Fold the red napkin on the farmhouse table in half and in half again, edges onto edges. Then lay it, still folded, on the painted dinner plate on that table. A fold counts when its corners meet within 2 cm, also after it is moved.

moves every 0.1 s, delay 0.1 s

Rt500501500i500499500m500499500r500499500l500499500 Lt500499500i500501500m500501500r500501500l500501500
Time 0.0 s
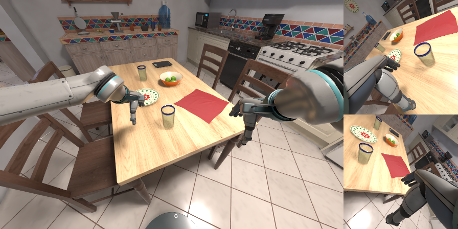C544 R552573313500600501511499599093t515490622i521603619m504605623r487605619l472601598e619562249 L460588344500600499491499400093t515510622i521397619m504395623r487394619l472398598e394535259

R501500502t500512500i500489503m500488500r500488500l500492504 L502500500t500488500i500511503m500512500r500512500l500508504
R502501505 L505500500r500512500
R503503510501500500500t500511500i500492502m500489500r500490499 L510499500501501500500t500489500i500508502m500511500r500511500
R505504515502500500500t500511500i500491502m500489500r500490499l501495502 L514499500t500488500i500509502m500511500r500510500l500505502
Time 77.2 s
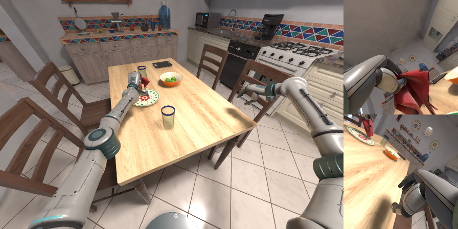C544 R606607391488597523454474585044t515518622i521577623m504577623r487578619l472580607e610579278 L441595443498544590501590456000t518455621i521440622m504450624r487449620l473439608e439588305

hold
hold
hold
hold
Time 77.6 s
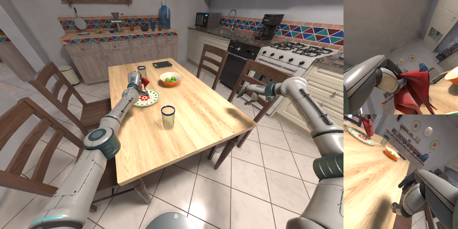C544 R606607391487597523454474585044t515518622i521577623m504577623r487578619l472580607e610579278 L441595443498544590501590456000t518455621i521440622m504450624r487449620l473439608e439588305

hold
hold
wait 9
L500501500e504497501
Le504497501
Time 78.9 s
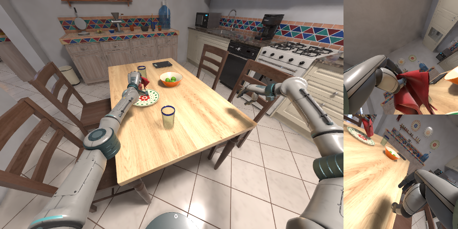C544 R606607391488597523454474585044t515518622i521577623m504577623r487578619l472580607e610579278 L441595443499544590501590456000t518455621i521440622m504450624r487449620l473439608e440587305

hold
hold
hold
hold
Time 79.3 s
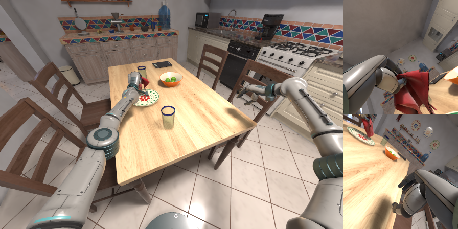C544 R606607391488597523454474585044t515518622i521577623m504577623r487578619l472580607e610580278 L441595443499544590501590456000t518455621i521440622m504450624r487449620l473439608e440587305

hold
Le503500501
Le503500501
Le502500501
L501502500
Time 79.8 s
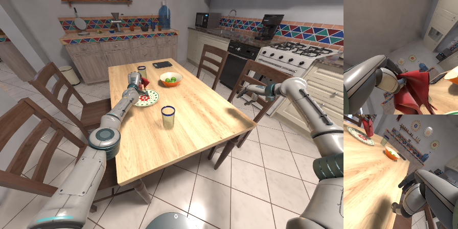C544 R606607391488597523454474585044t515518622i521577623m504577623r487578619l472580607e610580278 L441595443498544590501590456000t518455621i521440622m504450624r487449620l473439608e441587305

L502504500
L504509499e502502500
L506513499e503503500
L505517498e505510499
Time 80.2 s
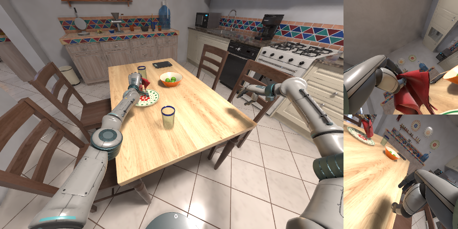C544 R606607391488597523454474585044t515518622i521577623m504577623r487578619l472580607e610580278 L443599443499544590501590456000t518455621i521440622m504450624r487449620l473439608e442589305

L503518498e503505499
L501520495498499500500
L499520491497499500500
L495520487495499500500
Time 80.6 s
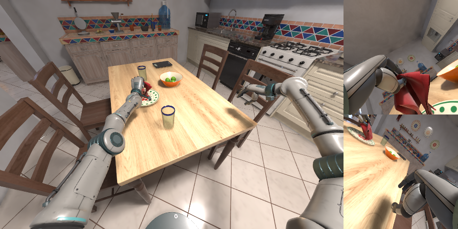C544 R606607391487597523454474585044t515518622i521577623m504577623r487578619l472580607e609579278 L444605441498545589501589455000t518455621i521440622m504450624r487449620l473439608e439583305

L500519485493500500500
L501517484493500500500
L502516484492501500500
L502516484491501500500
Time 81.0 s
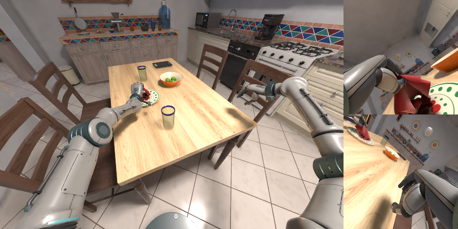C544 R606607391487597523454474585044t515518622i521577623m504577623r487578619l472580607e610579278 L444614434498553585501585447000t518455621i521440622m504450624r487449620l473439608e434572304

L501515484491500500500
L500515484492500500500
L501514485491500500500
L501514488491500500500
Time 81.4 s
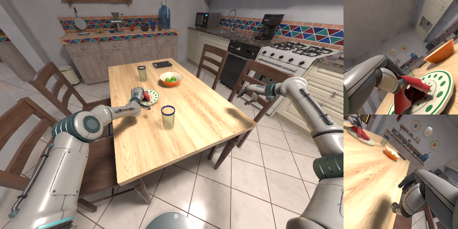C544 R606607391487597523454474585044t515518622i521577623m504577623r487578619l472580607e610579278 L444621427498563577501577437000t518455621i521440622m504450624r487449620l473439608e431565302

L501515491492500500500
L500516494493500500500
L500516497493500500500
L500513499494500500500
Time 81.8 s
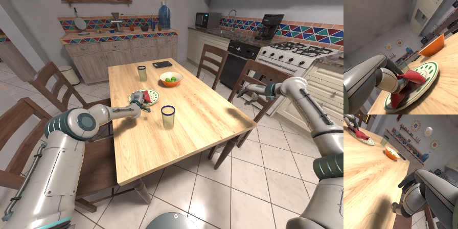C544 R606607391487597523454474585044t515518622i521577623m504577623r487578619l472580607e610579278 L444628423498572570502570428000t518455621i521440622m504450624r487449620l473439608e431564302

L500509500496500500500
L500505500
L500502500499500500500
hold
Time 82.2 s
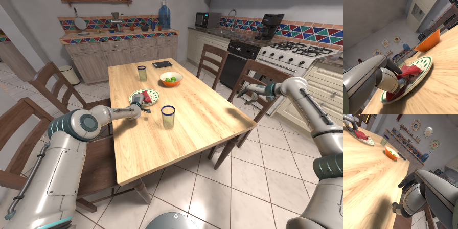C544 R606607391488597523454474585044t515518622i521577623m504577623r487578619l472580607e610579278 L444632423498575566502566425000t518455621i521440622m504450624r487449620l473439608e431565302

hold
R492500503
R482499507502500501500
R471498512503499502500
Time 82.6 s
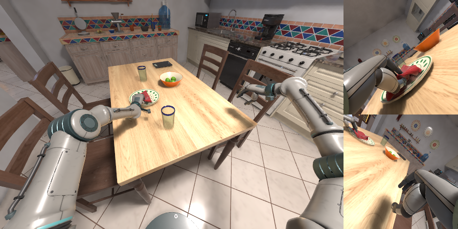C544 R603606392487596523455473585044t515518622i521577623m504577623r487578619l472580607e609579278 L444631423498576565502565424000t518455621i521440622m504450624r487449620l473439608e431565302

R462499515504498502500
R456498517504498502500 L500500500
R455498517504499503500
R455498517505499503500
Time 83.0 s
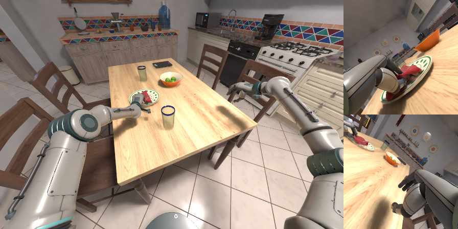C544 R586606399484594528453467582044t515518622i521577623m504577623r487578619l472580607e606580282 L444632423498576565502565424000t518455621i521440622m504450624r487449620l473439608e431565302

R454497518505498503500e488505514 Le499500500
R454498518505498503500
R455499518505499503500
R455497518505499503500
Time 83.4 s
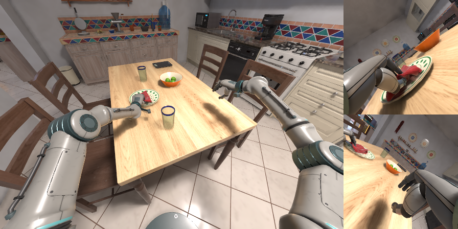C544 R569605406479592534453460579045t515518622i521577623m504577623r487578619l472580607e602581288 L444632423498576565502566424000t518455621i521440622m504450624r487449620l473439608e431565302

R455497518505498503500
R455498518505498503500e477506518
R455498518505499503500
R455498518505499503500
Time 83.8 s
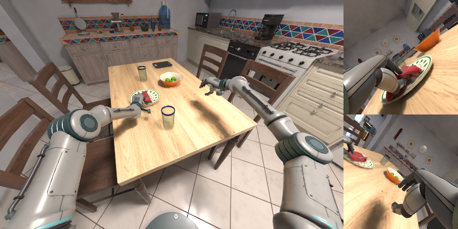C544 R546604415473588540453452574045t515518622i521577623m504577623r487578619l472580607e590582297 L444632423498576565502565424000t518455621i521440622m504450624r487449620l473439608e431565302

R455497517505498503500
R455498517505498503500
R455498518505499503500
R457498518505499503500
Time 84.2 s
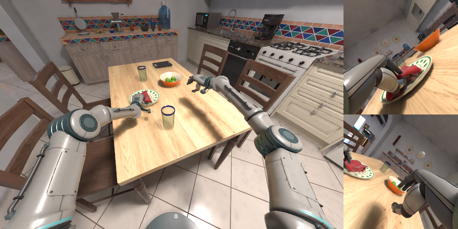C544 R526603423468583546454444569045t515518622i521577623m504577623r487578619l472580607e575583305 L444631423498576565502565424000t518455621i521440622m504450624r487449620l473439608e431565302

R459497517505499502500
R468498513504499502500
R478499509
R490500505
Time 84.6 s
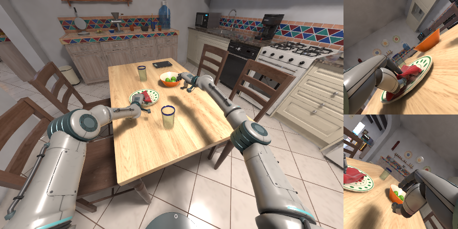C544 R510602430464579550454439565045t515518622i521577623m504577623r487578619l472580607e559583309 L444632423498576565502565424000t518455621i521440622m504450624r487449620l473439608e431565302

hold
hold
hold
L499499500501501497500
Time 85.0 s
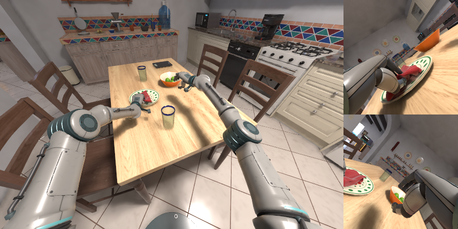C544 R508602431465579550455439565045t515518622i521577623m504577623r487578619l472580607e557582309 L444631423498576565502566424000t518455621i521440622m504450624r487449620l473439608e431565302

L497497499503501494500
L496495499504501491500
L495495499505501488500
L495495499507501486500
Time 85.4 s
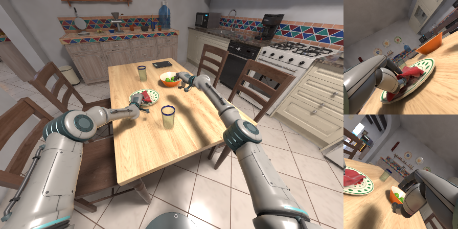C544 R508602431465579550455439565045t515518622i521577623m504577623r487578619l472580607e557582309 L444630423505573568506568427000t518455621i521440622m504450624r487449620l473439608e427566302

L494494498507501486500
L494494498507501486500
L494494499506502487500
L492496499504503491500
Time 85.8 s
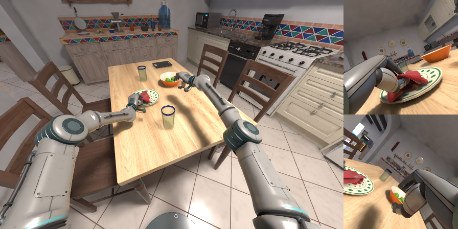C544 R508602431465579550455439565045t515518622i521577623m504577623r487578619l472580607e557582309 L442627422520563575520572434000t518455621i521440622m504450624r487449620l473439608e420569300

L489498497502504496500
L487499496500504501500
L486501496498505505500
L487502496497505508500
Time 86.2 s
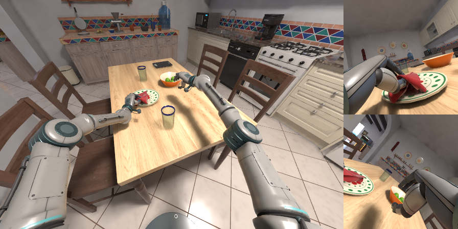C544 R508602431465579550455439565045t515518622i521577623m504577623r487578619l472580607e557582309 L437626421529560575520573434000t518455621i521440622m504450624r487449620l473439608e415571298

L488503497496505510500
L492503498495504512500
L495503498496502514500
L497504498496502514500
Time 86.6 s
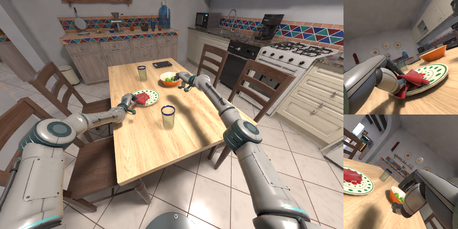C544 R508602431465579550455439565045t515518622i521577623m504577623r487578619l472580607e557582309 L432627420523568569504570429000t518455621i521440622m504450624r487449620l473439608e414568297

L497505499496502514500
L497503500497501511500
L498502499498501507500
L499501499498501504500
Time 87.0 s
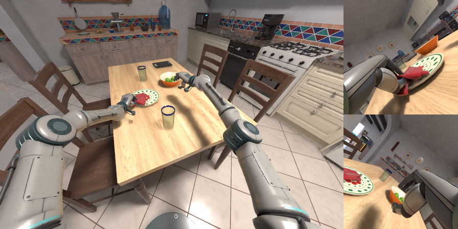C544 R508602431465579550455439565045t515518622i521577623m504577623r487578619l472580607e557582309 L431629419512574566491567426000t518455621i521440622m504450624r487449620l473439608e415566297

hold
hold
hold
Le493505498
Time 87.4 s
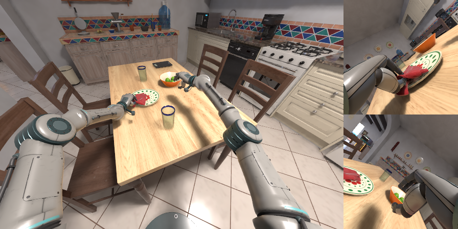C544 R508602431465579550455439565045t515518622i521577623m504577623r487578619l472580607e557582309 L430630419510576564488565425000t518455621i521440622m504450624r487449620l473439608e415565297

Le485511495
Le481516493
Le482518493
R500501500 L500500500501500500500e485517492
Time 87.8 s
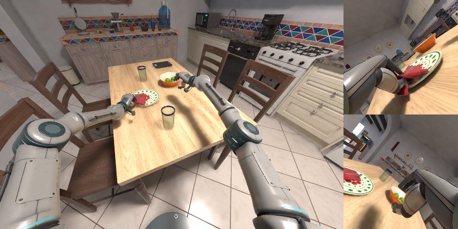C544 R508602431465579550455439565045t515518622i521577623m504577623r487578619l472580607e557582309 L430630419510576564488565425000t518455621i521440622m504450624r487449620l473439608e408571294

Le488517494
R500500500 L500500500e489517494
Le490516494
Re500500500 Le492516494
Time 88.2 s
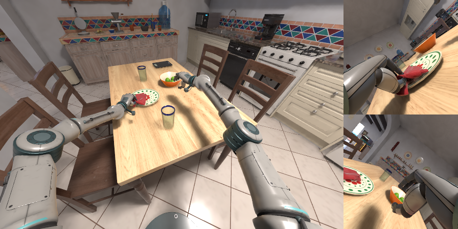C544 R508602431465579550455439565045t515518622i521577623m504577623r487578619l472580607e557583309 L430630419510576565488566425000t518455621i521440622m504450624r487449620l473439608e404579292

L500500500e494515495
Le495513495
Le496515496
Le497512496
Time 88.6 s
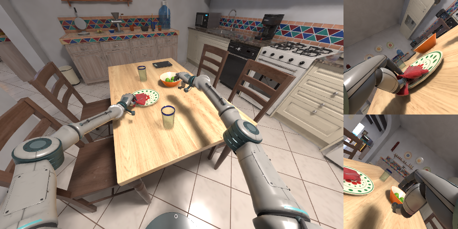C544 R508602431465579550455439565045t515518622i521577623m504577623r487578619l472580607e557582309 L430630419510576565488566425000t518455621i521440622m504450624r487449620l473439608e401584290

L499500500e498511498
Le498512496
Le499512498
Le499510497
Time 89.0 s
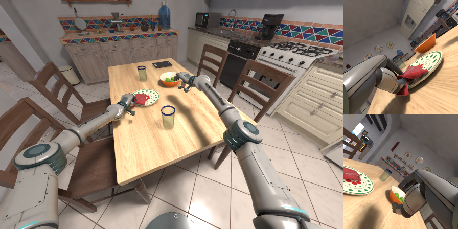C544 R508602431465579550455439565045t515518622i521577623m504577623r487578619l472580607e557582309 L430630419510576565488565425000t518455621i521440622m504450624r487449620l473439608e401589289

Le500510499
hold
L500495499e498501498
L502488497499499500500e495491497
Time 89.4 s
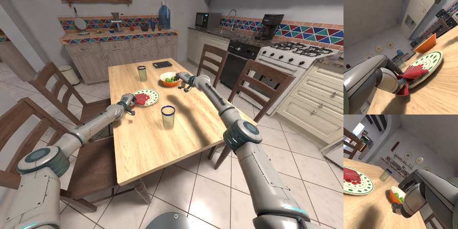C544 R508602431465579550455439565045t515518622i521577623m504577623r487578619l472580607e557583309 L430630419510576565488565425000t518455621i521440622m504450624r487449620l473439608e400592288

L504478495498499500500
L506470493497499501500
L506465490496499501500
L506463489496499501500
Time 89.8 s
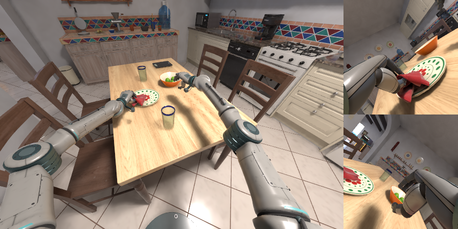C544 R508602431465579550455439565045t515518622i521577623m504577623r487578619l472580607e557582309 L432619416509578562489563423000t518455621i521440622m504450624r487449620l473439608e397578287

L508464486495499500500e497459493
L509467482494499500500
L511471474493499501500
L514475465491499502500
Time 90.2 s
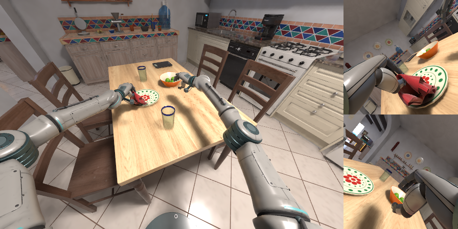C544 R508602430465579550455439565045t515518622i521577623m504577623r487578619l472580607e557583309 L435605409507582557490557418000t518455621i521440622m504450624r487449620l473439608e396561282

L516479459489500502500e495466477
L517480456489500501500
L517484455489501501500
L517487455489501501500
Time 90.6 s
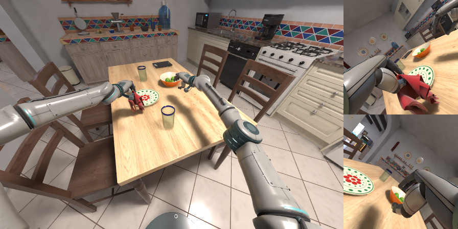C544 R508602431464579550455439565045t515518622i521577623m504577623r487578619l472580607e557582309 L441596393505589546490546412000t518455621i521440622m504450624r487449620l473439608e394550275

L516492454490500501500
L514498455491500501500
L514502456491501501500e490498482
L513504456492500501500e490502484
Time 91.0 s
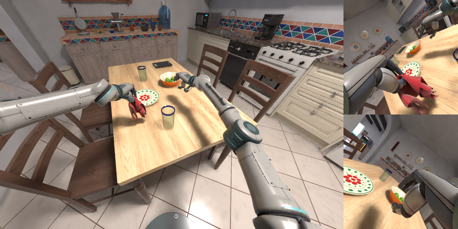C544 R508602431464579550455439565045t515518622i521577623m504577623r487578619l472580607e557582309 L448593370504595531489531406000t518455621i521440622m504450624r487449620l473439608e389544262

L513504457493500501500e492501484
L513505458493501501500e494500485
L511508468493501501500e496500491
L507512481495500501500
